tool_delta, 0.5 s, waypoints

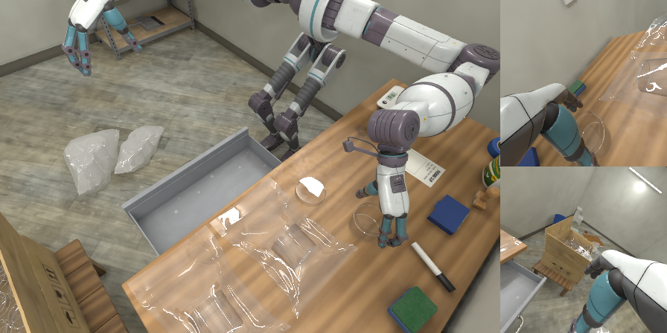R -352 402 631, 0 100 0, -75 0 -67, 119, tips 21 -14 152, 30 130 154, 6 130 155. L 334 668 314, 0 100 1, -23 0 97, 119, tips 21 14 152, 30 -130 154, 6 -130 154. Camera 1544, 1 81 58, 100 -1 0

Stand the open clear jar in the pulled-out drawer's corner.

R500500500 L500500520500500500485t500490501i500509501m500510500
